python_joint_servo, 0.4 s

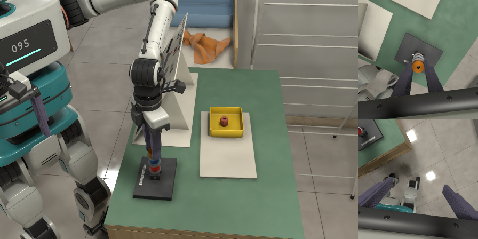R joints 105 43 -75 121 -67 106 -98, 337 -158 278, 0 0 -100, 0 -100 0, 128. L joints 113 27 -120 97 109 -70 131, 469 129 127, 0 0 -100, 94 -33 0, 28. Torso joints 397. Base. Camera 1024 -371 892, -50 56 -66, 75 66 -2
right.servo_j([1.833, 0.755, -1.305, 2.104, -1.167, 1.844, -1.709])
right.gripper.move(0.128)
left.servo_j([1.978, 0.471, -2.100, 1.692, 1.911, -1.217, 2.292])
left.gripper.move(0.028)
torso.move(0.397)
base.move(0.000, 0.000, 0.000)

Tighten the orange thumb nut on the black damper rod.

right.servo_j([1.835, 0.754, -1.305, 2.103, -1.165, 1.845, -1.709])
left.servo_j([1.926, 0.500, -2.026, 1.693, 1.859, -1.270, 1.408])
left.gripper.move(0.023)
